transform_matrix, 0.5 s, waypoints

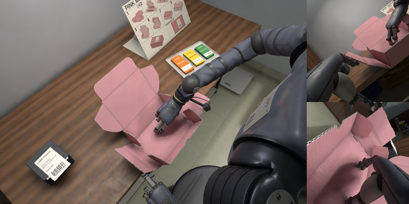R 399 -31 798, 27 3 -96, -2 100 3, 85, tips 15 -3 125, 24 96 126, 6 98 125, -10 40 66, -22 39 60. L 267 214 834, 62 -12 -78, -76 15 -63, 94, tips 15 9 124, 23 -98 127, 7 -103 125, -10 -41 66, -21 -39 59. Base. Camera 136 355 1648, 36 -43 -83, -78 -63 -2
right matrix: -0.963 -0.022 0.268 0.399 -0.014 0.999 0.031 -0.031 -0.268 0.026 -0.963 0.798; gripper: 0.085; thumb: 0.015 -0.003 0.125; index: 0.024 0.096 0.126; middle: 0.006 0.098 0.125; ring: -0.010 0.040 0.066; little: -0.022 0.039 0.060
left matrix: -0.189 -0.764 0.617 0.267 -0.982 0.150 -0.115 0.214 -0.004 -0.627 -0.779 0.834; gripper: 0.094; thumb: 0.015 0.009 0.124; index: 0.023 -0.098 0.127; middle: 0.007 -0.103 0.125; ring: -0.010 -0.041 0.066; little: -0.021 -0.039 0.059
base: 0.000 0.000 0.000

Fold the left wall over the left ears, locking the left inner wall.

right matrix: -0.965 -0.017 0.261 0.399 -0.017 1.000 -0.001 -0.038 -0.261 -0.005 -0.965 0.781; gripper: 0.070; thumb: 0.019 0.000 0.125; index: 0.025 0.088 0.127; ring: -0.010 0.040 0.067; little: -0.021 0.038 0.060
left matrix: -0.455 -0.810 0.371 0.280 -0.891 0.417 -0.181 0.201 -0.008 -0.412 -0.911 0.882; gripper: 0.095; index: 0.023 -0.103 0.125; middle: 0.007 -0.102 0.126; little: -0.021 -0.039 0.058
